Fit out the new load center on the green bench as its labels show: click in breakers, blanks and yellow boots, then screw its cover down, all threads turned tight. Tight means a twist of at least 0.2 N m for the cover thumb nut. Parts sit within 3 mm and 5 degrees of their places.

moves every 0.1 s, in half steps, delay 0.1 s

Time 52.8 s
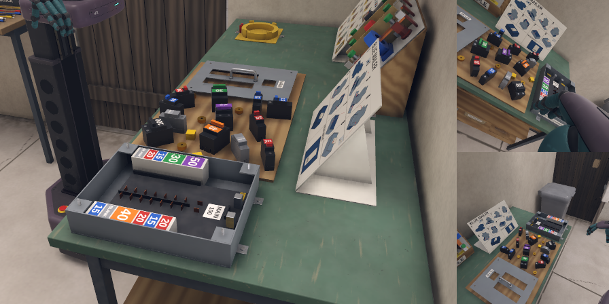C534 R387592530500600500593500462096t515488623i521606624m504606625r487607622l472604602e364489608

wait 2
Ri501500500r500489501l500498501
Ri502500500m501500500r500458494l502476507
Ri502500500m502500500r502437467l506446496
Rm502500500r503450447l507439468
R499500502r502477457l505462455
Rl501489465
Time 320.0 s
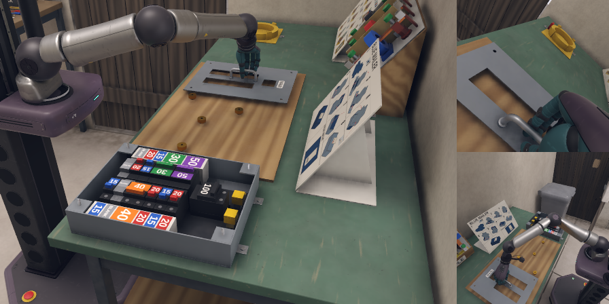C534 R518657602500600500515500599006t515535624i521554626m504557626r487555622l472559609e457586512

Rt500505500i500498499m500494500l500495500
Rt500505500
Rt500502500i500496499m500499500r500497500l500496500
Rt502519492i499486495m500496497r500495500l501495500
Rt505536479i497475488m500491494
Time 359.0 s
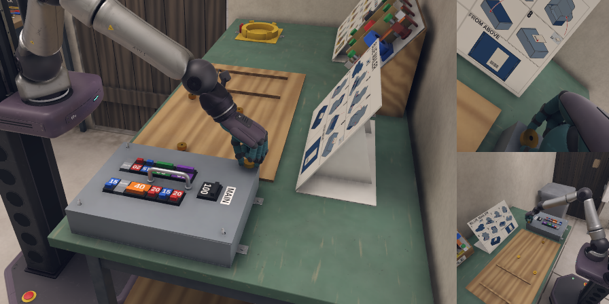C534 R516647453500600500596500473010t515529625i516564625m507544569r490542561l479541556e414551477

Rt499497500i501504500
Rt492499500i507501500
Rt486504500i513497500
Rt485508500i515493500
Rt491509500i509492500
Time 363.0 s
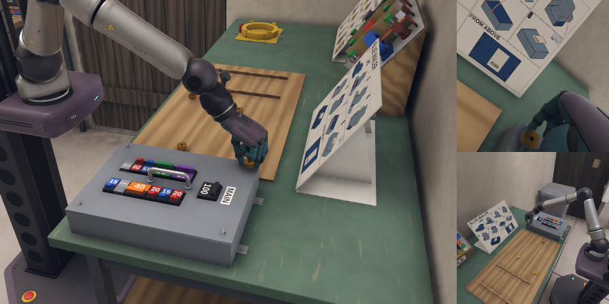C534 R516647454500600500596500473012t516528625i515566626m507544569r490542561l479541556e414551477

Rt491500500i509500500
Rt485505500i514495500
Rt485508500i514492500
Rt492509500i507491500
Rt503512499i498489498
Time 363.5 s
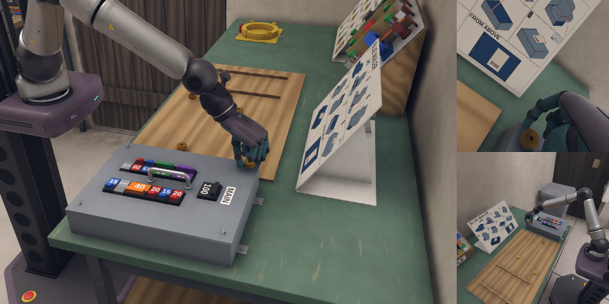C534 R516647453500600500596500472010t501529624i529565625m507544569r490542561l479541556e414551477

Rt512516498i492485496
Rt515517497i492484494
Rt516511499i494489496
Rt516511498i494489495
Rt516512497i493489495
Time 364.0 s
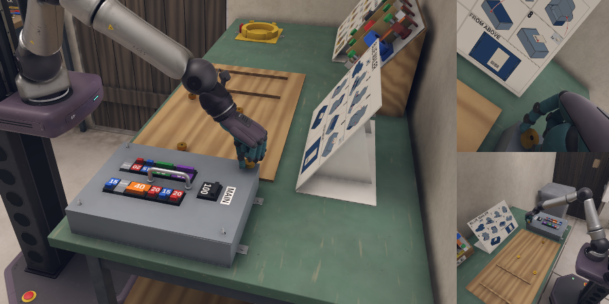C534 R516647453500600500596500472001t502535625i528557625m507544569r490542561l479541556e414551477

Rt515515495i493488494
Rt514517494i493487494
Rt513518493
Ri496485494
Rt509520493i497484494
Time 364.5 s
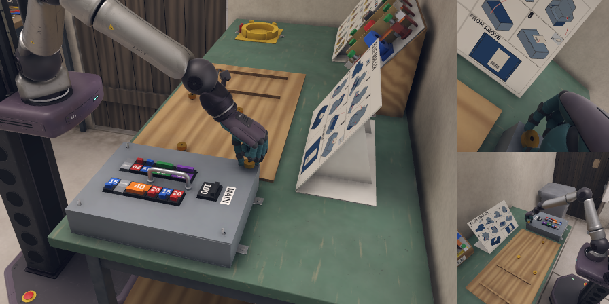C534 R516647454500600500596500473008t512529625i521562625m507544569r490542561l479541556e414551477

hold
Rt499499499i497503500
Rt497496499i499506500
Rt496496500i501506500
Rt491498500i506503500
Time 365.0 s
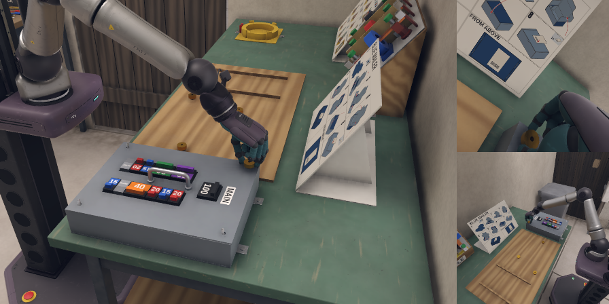C534 R516647454500600500596500473012t518528624i515566625m507544569r490542561l479541556e414551477

Rt486503500i512498500
Rt484507500i514493500
Rt489509500i510491500
Rt499511500i502490499
Rt509514498i495486496
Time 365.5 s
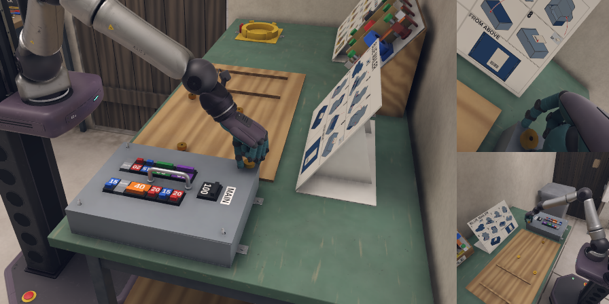C534 R516647453500600500596500472007t499531625i530563625m507544569r490542561l479541556e414551477

Rt514516497i491484494
Rt516511499i493489496
Rt516510498
hold
Rt514514496i494487494
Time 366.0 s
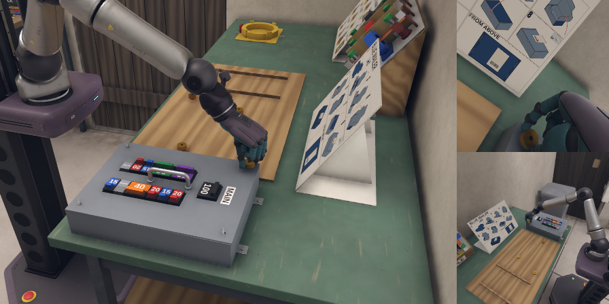C534 R516647453500600500596500472003t503534625i527559625m507544569r490542561l479541556e414551477

R498500504t514515495
Rt514517494i494486493
Rt513518493i495485493
Rt512519493
Ri499483494
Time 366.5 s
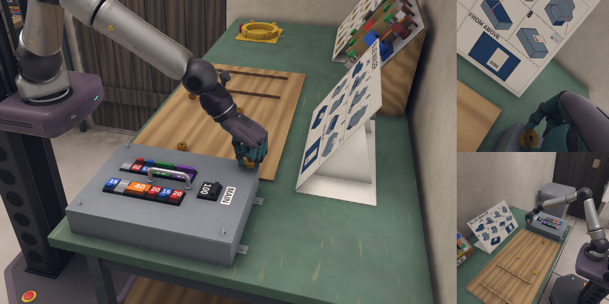C534 R516647453500600500596500472008t510530625i519563625m507544569r490542561l479541556e414551477

Rt503500499i498502500
Rt502497499i499504500
Rt501496500i499505500
Rt497497500i504503500
Rt490501500i510500500
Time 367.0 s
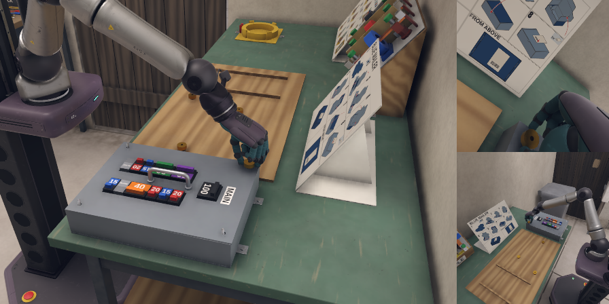C534 R516647454500600500596500473014t515527624i515567625m507544569r490542561l479541556e414551477

Rt485505500i514495500
Rt486508500i513492500
Rt494510500i506491500
Rt505513499i497488498
Rt513516498i491484495
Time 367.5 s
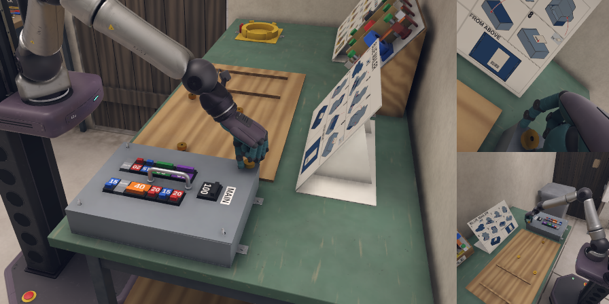C534 R516647454500600500596500472005t499533624i532561625m507544569r490542561l479541556e414551477

Rt516511498
Ri494489495
Rt515511498i494489495
Rt515513496i494488494
Rt515515495i494487494
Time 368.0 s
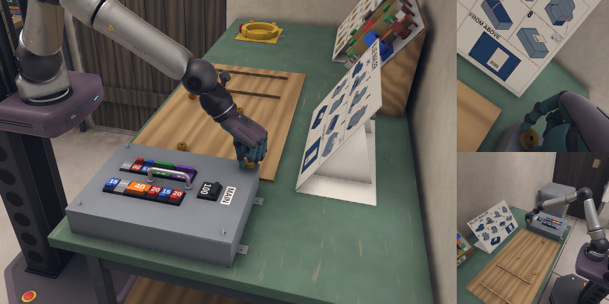C534 R516647453500600500596500472003t504533625i527559625m507544569r490542561l479541556e414551477

Ri494486494
Rt514517494i494486494
Ri495485494
Rt512520493
Rt505500500i496501500
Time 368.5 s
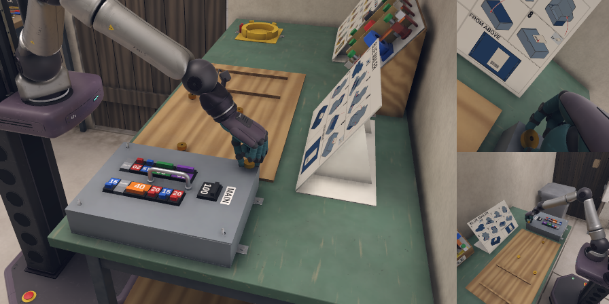C534 R516647453500600500596500473009t510530625i519563625m507544569r490542561l479541556e414551477

Rt503498499i497503499
Rt502496499i498505499
Rt499497499i501503499
Rt493499500i508501500
Rt486504500i513496500
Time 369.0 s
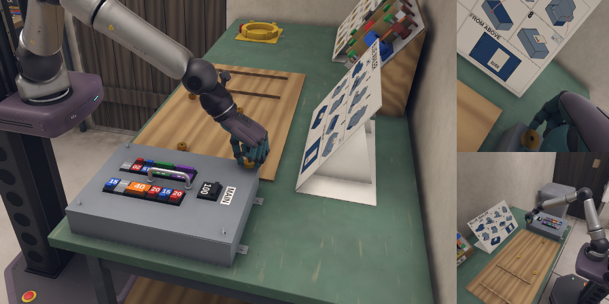C534 R516647454500600500596500473015t515526624i515569624m507544569r490542561l479541556e414551477

Rt485508500i515493500
Rt491509500i509492500
Rt501511500i500490499
Rt510515498i493485496
Rt514517497i491483494
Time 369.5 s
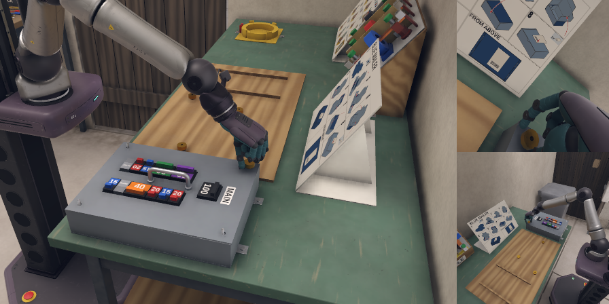C534 R516647454500600500596500472003t499534624i531560625m507544569r490542561l479541556e414551477

Rt515511499i493488496
Rt515511498
Rt515512497i493488495
Rt515514496
Rt516515495i494487494
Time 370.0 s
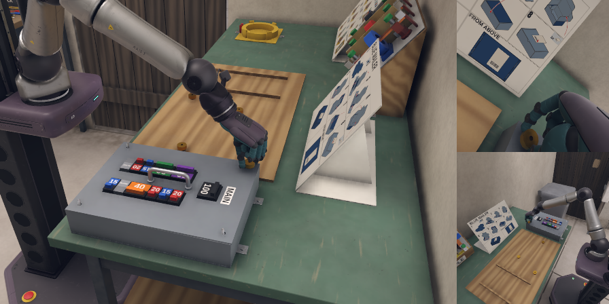C534 R516647453500600500596500472003t503533625i526559625m507544569r490542561l479541556e414551477

Rt515517494i494486493
Rt515518493
Ri496484493
Rt511520493i499483494
Rt503500499i498501500
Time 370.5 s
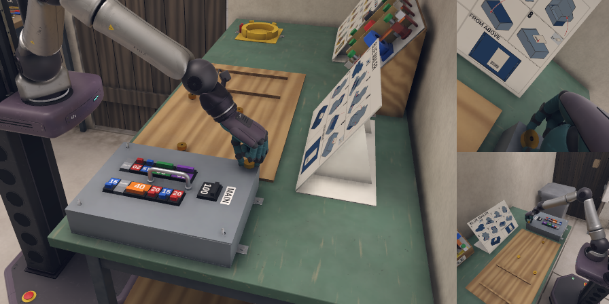C534 R516647454500600500596500473010t513529625i517564625m507544569r490542561l479541556e414551477

Rt499496499i499505500
Rt497496500i500505500
Rt493498500i505502500
Rt487502500i511498500
Rt485506500i515494500
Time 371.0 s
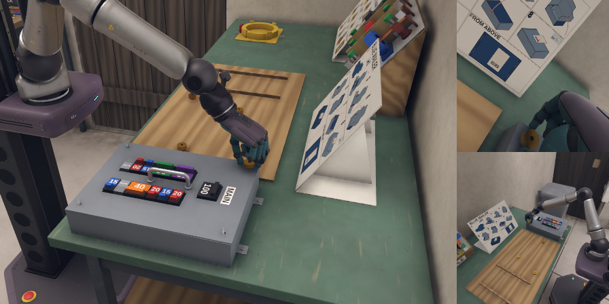C534 R516647454500600500596500472016t514526624i516569625m507544569r490542561l479541556e414551477

Rt487508500i512492500
Rt497510500i504491499
Rt507514499i495487497
Rt514517497i491484494
Rt516511499i493488496
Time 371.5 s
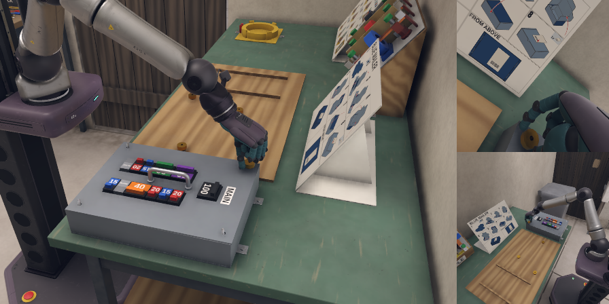C534 R516647453500600500596500472001t500535624i529558624m507544569r490542561l479541556e414551477

Rt516510499i494489496
Rt516512497
Rt515514496i494488494
Rt514515495i493487494
Rt514517494
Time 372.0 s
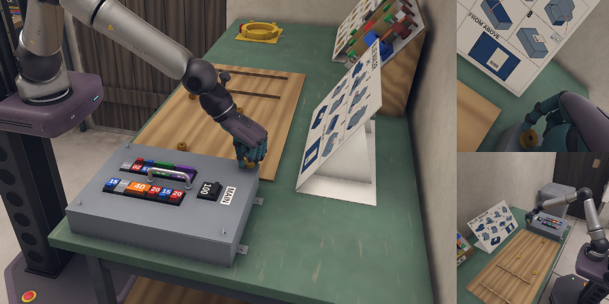C534 R516647453500600500596500472005t505532625i526560625m507544569r490542561l479541556e414551477

Rt513518493i495485493
Ri497484494
Rt510520493
Rt503500499i497502500
Rt502497500i498504500
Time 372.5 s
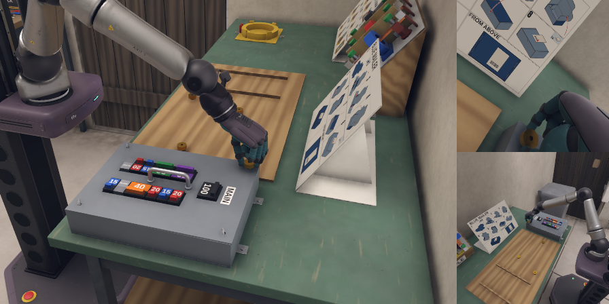C534 R516647453500600500596500473009t514529625i517563625m507544569r490542561l479541556e414551477

Rt501496500i498505500
Rt498497500i502503500
Rt491500500i508500500
Rt486505500i514496500
Rt485508500i514493500
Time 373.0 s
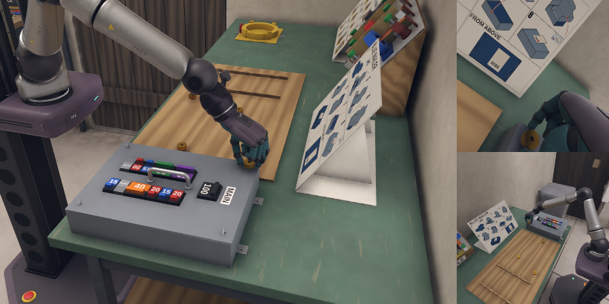C534 R516647454500600500596500473016t512525624i518568625m507544569r490542561l479541556e414551477

Rt492509499i507492499
Rt503512499i498489498
Rt512516498i492485496
Rt514517497i492484494
Rt515511499i494489496
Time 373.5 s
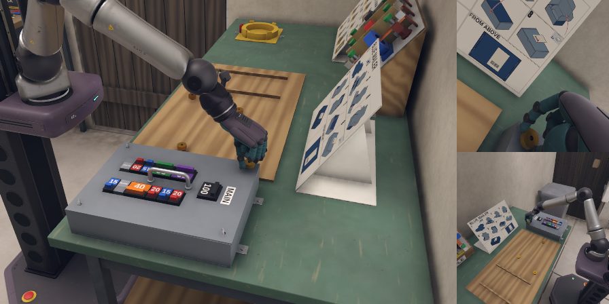C534 R516647453500600500596500472000t501536624i528557624m507544569r490542561l479541556e414551477

Rt515511498
Rt516512497i494489495
Rt516514495i494488494
Ri493487493
Rt515517494
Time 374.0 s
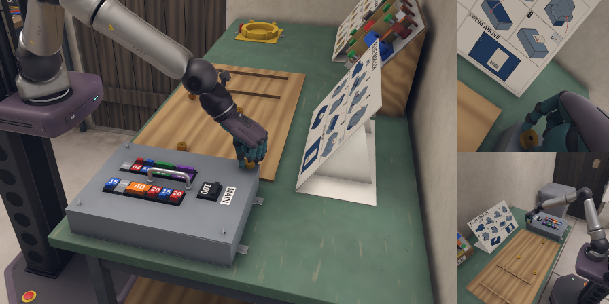C534 R516647453500600500596500472005t505532625i525560625m507544569r490542561l479541556e414551477

Rt513518493i495485494
Rt512520493
hold
Rt502499499i499502500
Rt500496499i499505500
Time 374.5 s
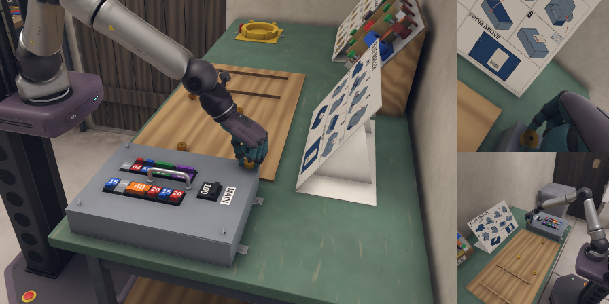C534 R516647453500600500596500473009t515530625i515564625m507544569r490542561l479541556e414551477

Rt499496499i501505500
Rt493498500i506502500
R498500499t487503500i512497500
Rt485507500i515493500
Rt489509500i510492500
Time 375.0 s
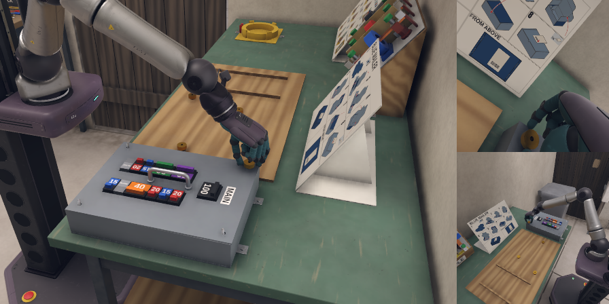C534 R516647454500600500596500473015t509526624i521568625m507544569r490542561l479541556e414551477

Rt499510500i502490499
Rt509514499i494486497
Rt514517497i491484494
Rt516511499i493488496
Rt515511498i494489495
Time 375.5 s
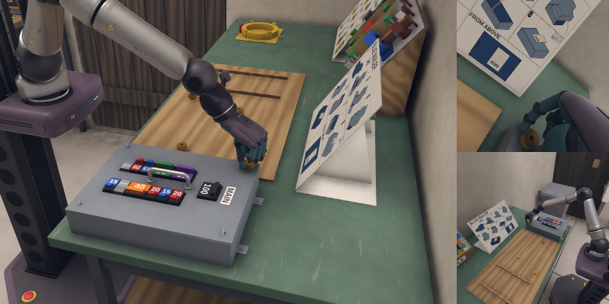C534 R516647453500600500596500472001t501535624i528558625m507544569r490542561l479541556e414551477

Rt515512497
Rt515514496i494488494
Rt515515495i493487494
Rt515516494
Rt515518494i495485494
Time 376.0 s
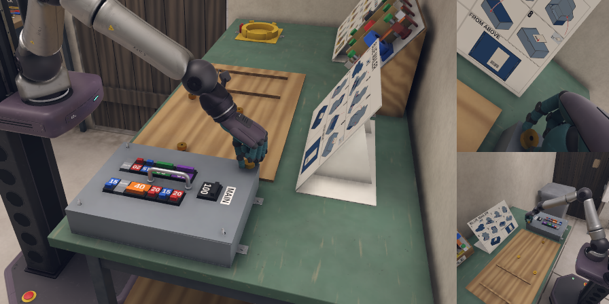C534 R516647453500600500596500473006t505532624i524561625m507544569r490542561l479541556e414551477

Rt513519493i496484493
Rt512520493
Rt503500499i497501500
Rt499496499i499504500
Rt498496500i500505500
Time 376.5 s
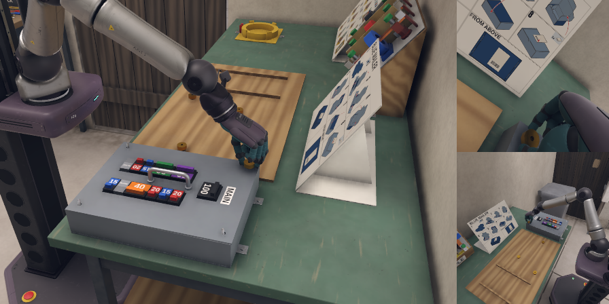C534 R516647454500600500596500473010t518529624i515565625m507544569r490542561l479541556e415551477

Rt495498500i504503500
Rt489501500i510499500
Rt484506500i514494500
Rt486508500i513492500
Rt494510500i505491499
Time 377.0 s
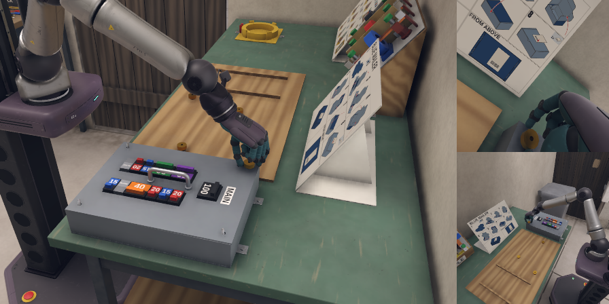C534 R516647453500600500596500472013t506527624i525567625m507544569r490542561l479541556e415551477

Rt505513499i497488497
Rt513516498i492484495
Rt517512499i493488496
Rt516510498
Ri493489495
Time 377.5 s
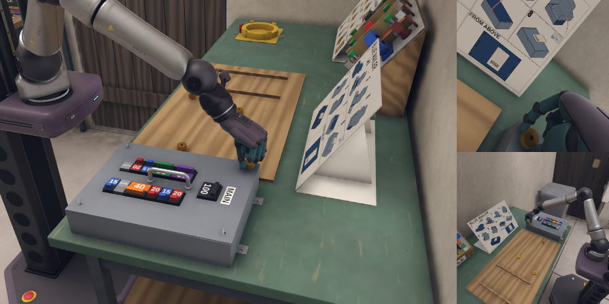C534 R516647453500600500596500472000t501535625i529557624m507544569r490542561l479541556e414551477

Rt514513496
Rt514515495i493488494
Rt514517494i494487494
Rt514518494i494486494
Rt513519493
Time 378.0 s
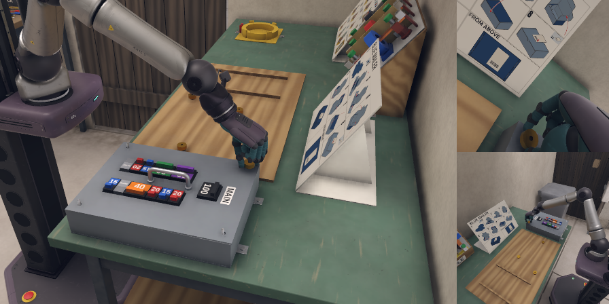C534 R516647453500600500596500473007t508530625i523561625m507544569r490542561l479541556e414551477

Rt511520493
Rt503501499i496502500
Rt501498499i497504500
Rt501496499i498505500
Rt499497500i501504500
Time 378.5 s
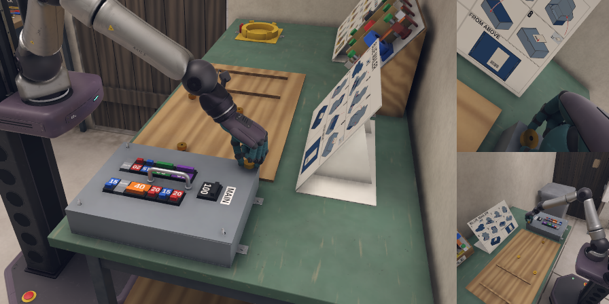C534 R516647453500600500596500473012t515528624i515566625m507544569r490542561l479541556e414551477

Rt493499500i508501500
Rt486504500i513496500
Rt485508500i514492500
Rt491509500i509492499
Rt501511499i500490498
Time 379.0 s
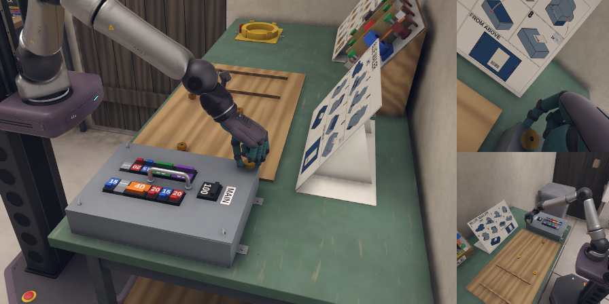C534 R516647454500600500596500473011t502529624i528565625m507544569r490542561l479541556e415551477

Rt510515498i493486496
Rt514517497i491484494
Rt515511499i494489496
Rt515511498i494489496
Rt515512497i494489495
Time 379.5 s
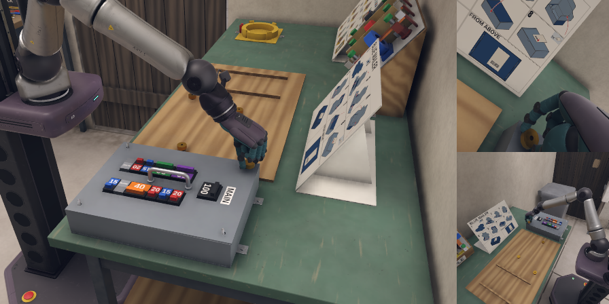C534 R516647453500600500596500472000t502535624i528557624m507544569r490542561l479541556e414551477

Rt515514496i494488494
Rt515515495i494487494
Rt515517494i494486494
Rt514518493
Ri496484494
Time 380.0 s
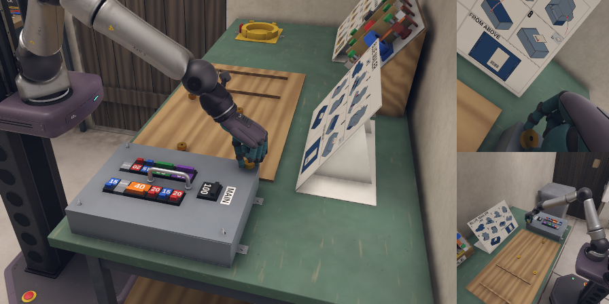C534 R516647453500600500596500473007t508530625i522562625m507544569r490542561l479541556e414551477

Rt510520493
Rt503500499i497502500
Rt501497499i499505500
Rt500496500i500505500
Rt495498500i505503500
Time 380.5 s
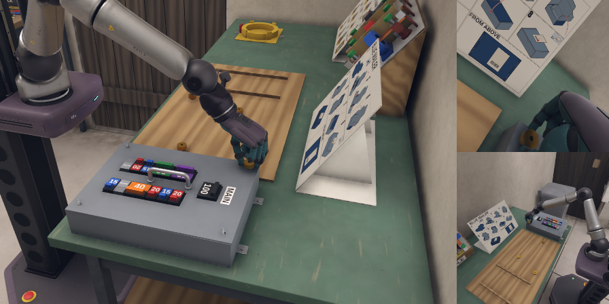C534 R516647453500600500596500473012t515528624i515566625m507544569r490542561l479541556e414551477

Rt488502500i511499500
Rt485507500i515494500
Rt487508500i512492500
Rt497510500i504490499
Rt507513499i495487497
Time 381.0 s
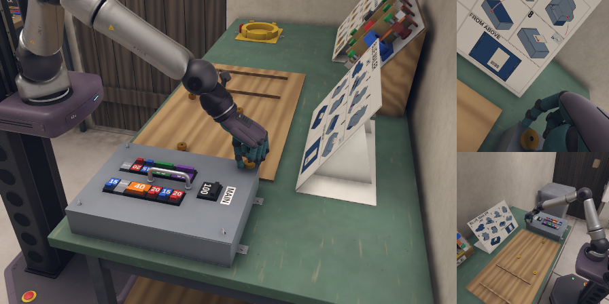C534 R516647454500600500596500472008t500531624i530564625m507544569r490542561l479541556e415551477

Rt514516497i491484494
Rt516511499i493488496
Rt515511498
Rt515512497i494488495
Rt515513496
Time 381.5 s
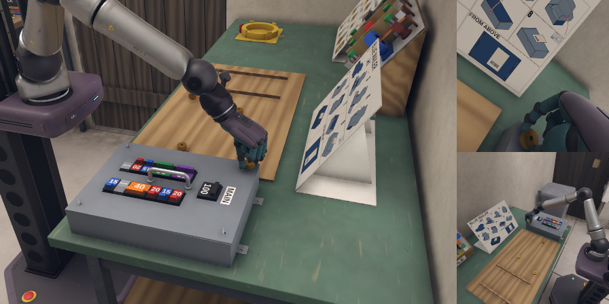C534 R516647453500600500596500472002t503534625i528559625m507544569r490542561l479541556e414551477

Rt515515495i493487493
Rt515516494
Rt515518494i494485494
Rt514519493i496484494
hold
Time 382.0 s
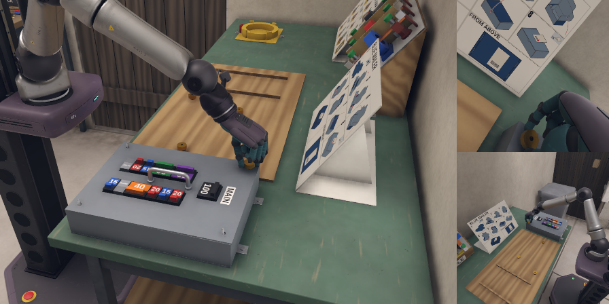C534 R516647453500600500596500473008t509530624i521563625m507544569r490542561l479541556e414551477

Rt504501499i497501499
Rt500497500i498504500
Rt499496500i498505500
Rt496497500i502503500
Rt490500500i508500500
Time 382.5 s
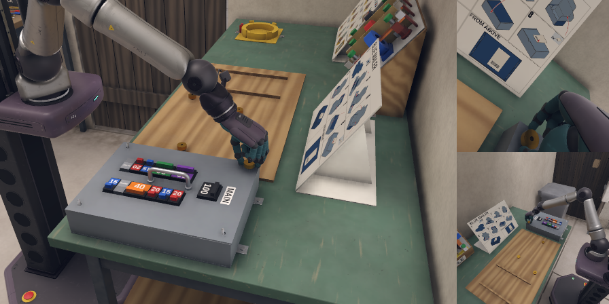C534 R516647454500600500596500473014t516527624i515568625m507544569r490542561l479541556e415551477

Rt485505500i514495500
Rt485508500i514492500
Rt493509499i508491499
Rt504512499i499489498
Rt512516498i492485496
